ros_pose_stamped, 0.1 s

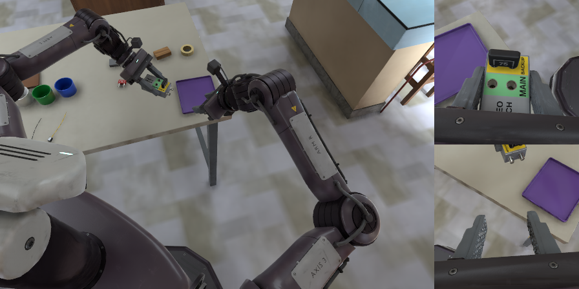R 525 114 233, 10 69 -71, 99 -10 5, 47. L 567 320 146, 14 -73 -67, -98 -18 -1, 50. Camera 109 -178 859, 44 25 -86, 52 -85 1
right_pose: {position: {x: 0.5251, y: 0.1140, z: 0.2331}, orientation: {x: -0.679, y: -0.630, z: -0.296, w: 0.236}}
right_gripper: {position: 0.0472}
left_pose: {position: {x: 0.5666, y: 0.3202, z: 0.1459}, orientation: {x: 0.702, y: -0.585, z: 0.314, w: 0.257}}
left_gripper: {position: 0.0497}

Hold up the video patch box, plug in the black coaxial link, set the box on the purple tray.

right_pose: {position: {x: 0.5393, y: 0.1623, z: 0.2289}, orientation: {x: -0.671, y: -0.633, z: -0.293, w: 0.253}}
left_pose: {position: {x: 0.5631, y: 0.3128, z: 0.1499}, orientation: {x: 0.668, y: -0.628, z: 0.291, w: 0.273}}
left_gripper: {position: 0.0397}
